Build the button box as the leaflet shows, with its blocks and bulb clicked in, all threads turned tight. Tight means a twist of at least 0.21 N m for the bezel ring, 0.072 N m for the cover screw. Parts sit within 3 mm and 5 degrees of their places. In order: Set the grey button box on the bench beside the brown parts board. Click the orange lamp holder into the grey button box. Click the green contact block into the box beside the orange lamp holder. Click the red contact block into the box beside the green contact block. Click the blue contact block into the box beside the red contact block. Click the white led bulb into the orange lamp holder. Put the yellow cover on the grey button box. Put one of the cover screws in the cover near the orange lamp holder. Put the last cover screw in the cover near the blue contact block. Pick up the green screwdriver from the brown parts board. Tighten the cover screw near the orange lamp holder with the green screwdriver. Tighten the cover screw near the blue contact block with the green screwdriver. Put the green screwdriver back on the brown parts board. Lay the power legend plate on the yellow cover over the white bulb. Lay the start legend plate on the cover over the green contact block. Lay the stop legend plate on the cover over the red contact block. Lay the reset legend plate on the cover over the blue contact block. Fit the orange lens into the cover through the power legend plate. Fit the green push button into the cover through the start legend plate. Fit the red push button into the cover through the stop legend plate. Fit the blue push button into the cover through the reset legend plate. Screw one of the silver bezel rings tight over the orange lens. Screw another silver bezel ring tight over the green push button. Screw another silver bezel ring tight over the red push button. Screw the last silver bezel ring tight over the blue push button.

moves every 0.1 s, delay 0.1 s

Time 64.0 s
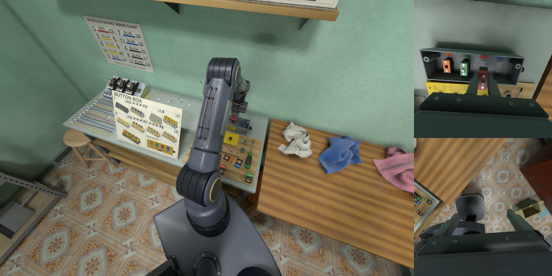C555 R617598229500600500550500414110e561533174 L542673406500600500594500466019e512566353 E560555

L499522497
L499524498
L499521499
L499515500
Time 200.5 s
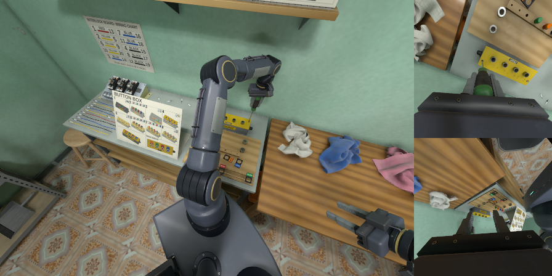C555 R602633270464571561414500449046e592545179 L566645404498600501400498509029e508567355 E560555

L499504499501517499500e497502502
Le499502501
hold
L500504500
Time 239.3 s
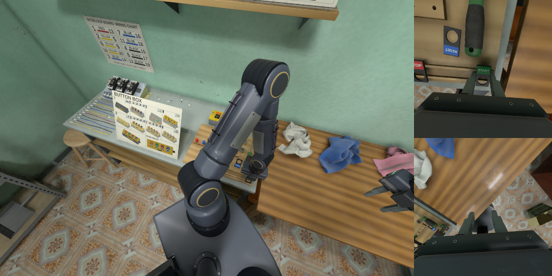C555 R633626274500600500544500410039e597547208 L554690316500600500594500466031e536556332 E560555

hold
L499498500
L499491499
L499481499
L500467499
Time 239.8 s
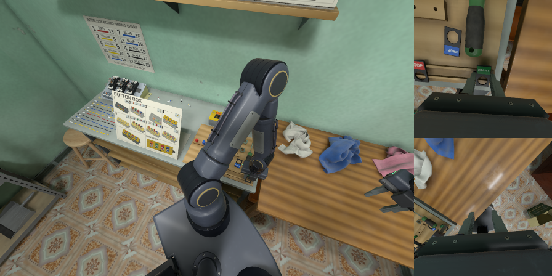C555 R633626274500600500544500410039e597547208 L554688316500600500594500466031e534556332 E560555

L500456501
L497450507
L494449516500500500500
L490462533
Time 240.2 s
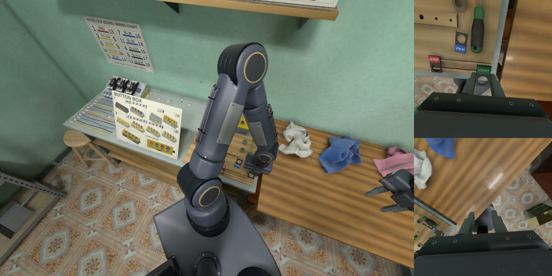C555 R633626274500600500544500410039e597547208 L554672317500600500594500466031e516546332 E560555

L487480548
L485492560e473503509
L484497562e480506512
L483499562
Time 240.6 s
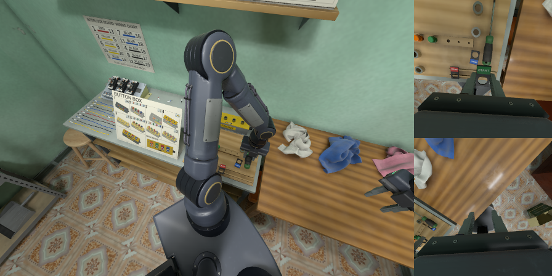C555 R634626274500600500544500410039e597547208 L549661335500600499594500466031e499542332 E560555

L484499561
L484500560
L484500561
L483500562
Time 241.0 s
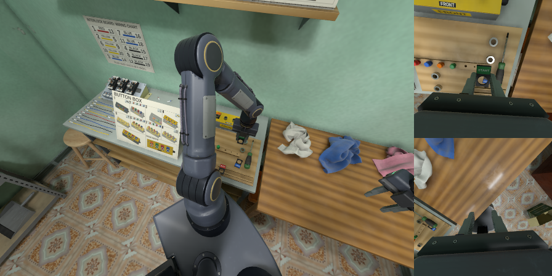C555 R634626274500600500544500410039e597547208 L543661360500600499594500466031e494546337 E560555

L484499561
L484499561e495521521
L484499560e495524523
L484501558
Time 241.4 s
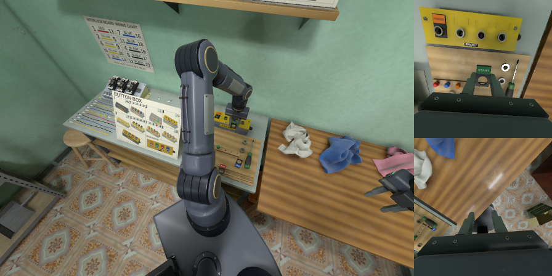C555 R633626274500600500544500410039e597547207 L537661386500600499594500466031e492552344 E560555

L485504555
L488514543
L492522529
L496523514
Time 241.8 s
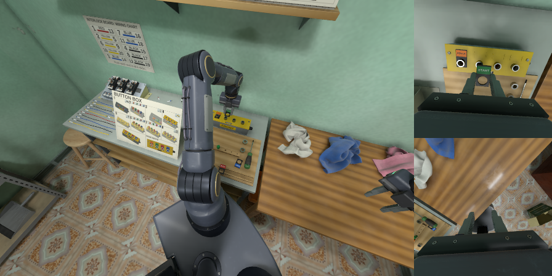C555 R633626274500600500544500410039e597547207 L531664408500600499594500466031e492563353 E560555

L499518504
L500509499
hold
hold
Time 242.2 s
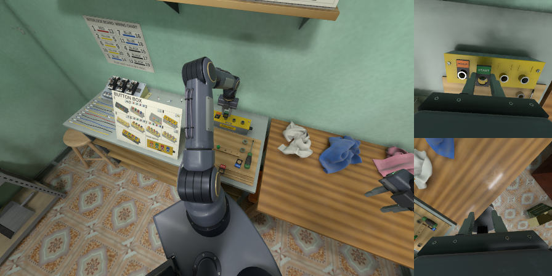C555 R633626274500600500544500410039e597547207 L530672412500600500594500466031e493569357 E560555

hold
hold
L500498498
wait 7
L500500499
L501502499
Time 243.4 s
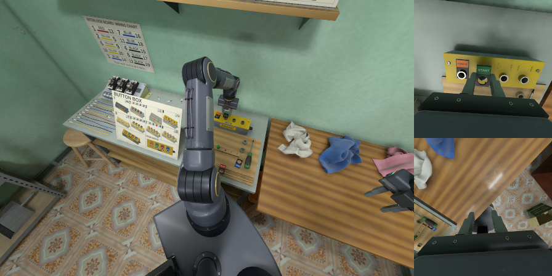C555 R633626274500600500544500410039e597547207 L530672411500600500594500466031e493569357 E560555

L501503499
L500503499
L499503499
L499504499
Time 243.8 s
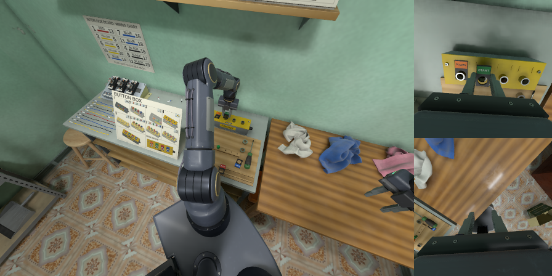C555 R633626274500600500544500410039e597547207 L530673411500600500594500466031e494570358 E560555

L499504499
L500504499
L500504498
L500504498
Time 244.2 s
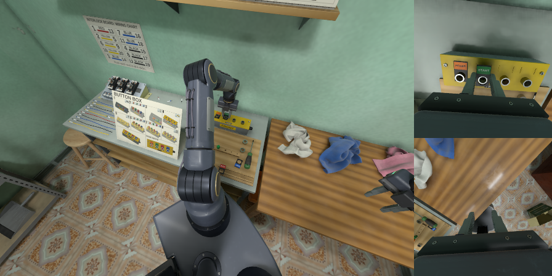C555 R633626274500600500544500410039e597547207 L530676412500600500594500466031e494571358 E560555

L500504499
L500504499
L499504499
L499502499
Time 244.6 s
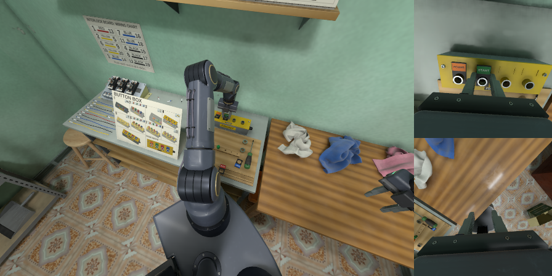C555 R633626274500600500544500410039e597547207 L530678411500600500594500466031e494572359 E560555

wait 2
L500499499500500500510
L500499499500500500509
hold
L500499498
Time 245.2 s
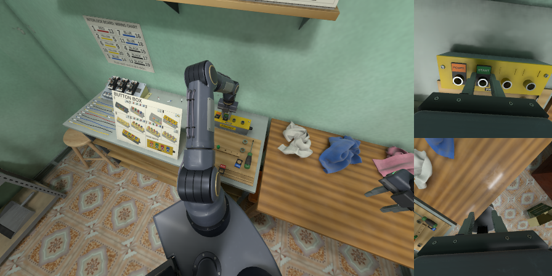C555 R633626274500600500544500410039e597547207 L530678412500600500594500466037e494573359 E560555

hold
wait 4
L500490499
L500480498
L499466493
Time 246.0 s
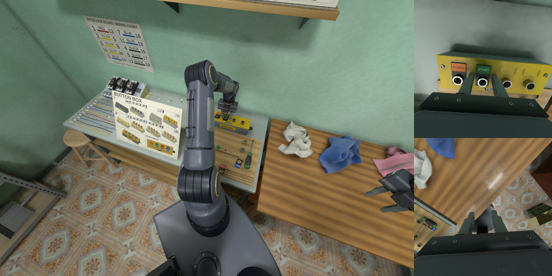C555 R633626274500600500544500410039e597547207 L530678411500600500594500466040e494572359 E560555

L498460485500500500504
L495465468
L493477451e486465472
L492489440e486467471
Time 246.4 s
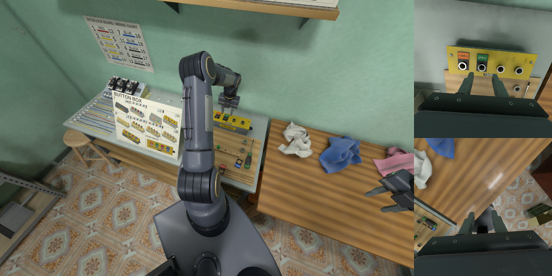C555 R633626274500600500544500410039e597547207 L529664405500600500594500466044e492561352 E560555

L492496437
L492499435
L492499437
L492499435
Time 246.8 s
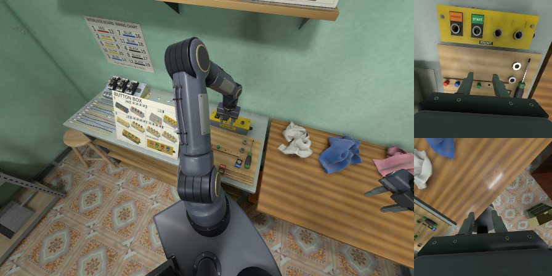C555 R633626274500600500544500410039e597547208 L527661384500600500594500466044e487548339 E560555

L492499436
L491500437
L491500437
L492503438
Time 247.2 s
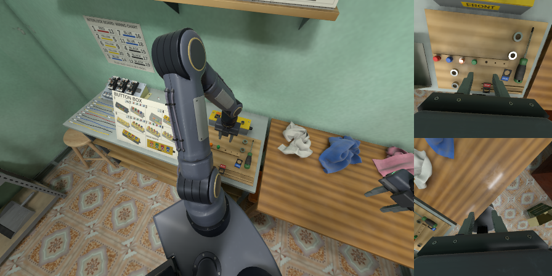C555 R634626274500600500544500410039e597547208 L523661358500600500594500466044e485540327 E560555

L493507444
L494518456
L496528471500500500500
L498534484e526520536
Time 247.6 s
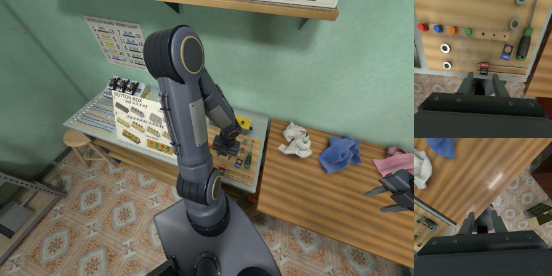C555 R634626274500600500544500410039e597547208 L520665333500600501594500466044e485537322 E560555

L499533492e529522536
L499527498
L500520499
L500510499
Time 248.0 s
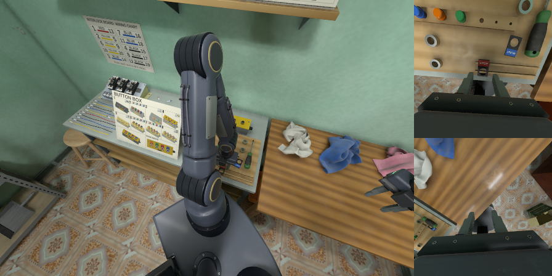C555 R634626274500600500544500410039e597547208 L520677328500600500594500466044e496545336 E560555

hold
hold
hold
hold
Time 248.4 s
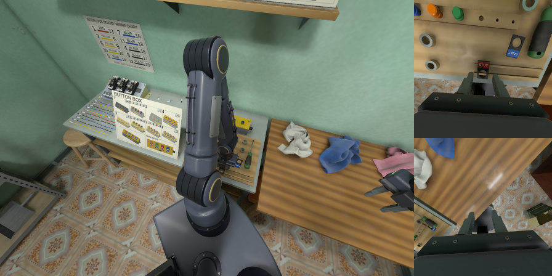C555 R634626274500600500544500410039e597547208 L520680328500600500594500466044e499547338 E560555

hold
L499500501
L499501501
hold
hold
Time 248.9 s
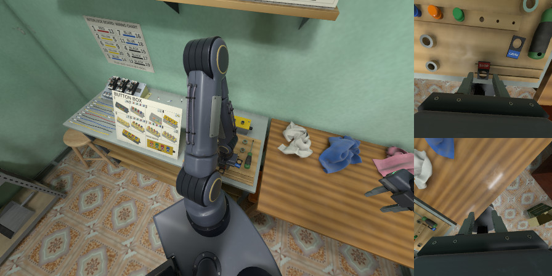C555 R634626274500600500544500410039e597547208 L520681328500600500594500466044e499547339 E560555

hold
L499508499
L499517499
L500519498
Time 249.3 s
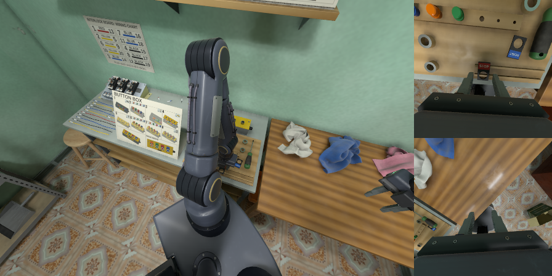C555 R634626274500600500544500410039e597547208 L519683329500600500594500466044e500548340 E560555

L500511498
L500503499500500499500
hold
hold
